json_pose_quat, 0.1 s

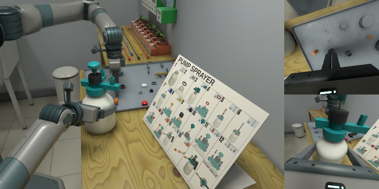R 456 189 93, 2 91 -42, 100 -2 0, 117. L 435 412 39, 0 0 -100, -40 92 0, 4. Base. Camera 836 -485 593, -25 82 -51, 96 29 0
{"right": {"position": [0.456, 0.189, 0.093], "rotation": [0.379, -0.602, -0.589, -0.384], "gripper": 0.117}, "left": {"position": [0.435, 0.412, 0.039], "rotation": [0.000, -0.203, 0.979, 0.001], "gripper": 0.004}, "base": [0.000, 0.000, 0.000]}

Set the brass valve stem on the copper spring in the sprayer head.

{"right": {"position": [0.456, 0.189, 0.094], "rotation": [0.380, -0.602, -0.588, -0.383], "gripper": 0.107}, "left": {"position": [0.436, 0.408, 0.093], "rotation": [0.000, -0.201, 0.980, 0.000], "gripper": 0.000}}
